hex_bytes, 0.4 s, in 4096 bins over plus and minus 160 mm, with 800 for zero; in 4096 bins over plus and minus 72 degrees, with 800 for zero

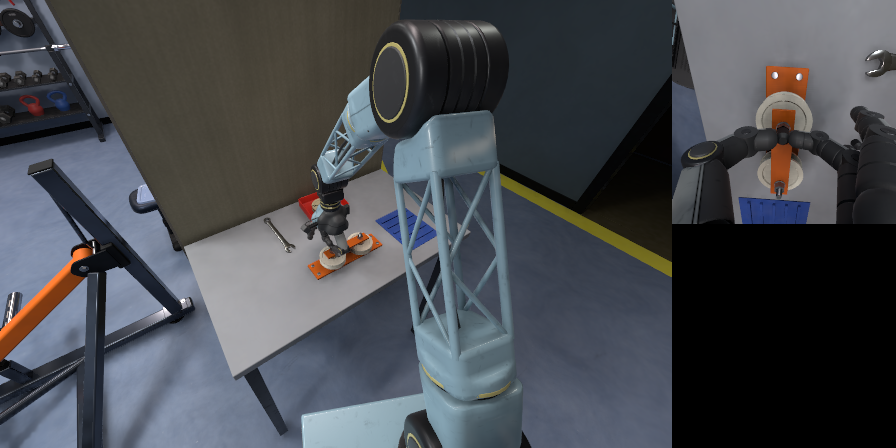R -12 712 637, 2 100 -3, -56 4 83, 11, tips 0 -19 156, 30 95 176, 0 15 159, -30 95 176. Camera 789, 0 69 73, 100 0 0

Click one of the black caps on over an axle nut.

8007F877A800800800FFD800800800800800800800800800800800800
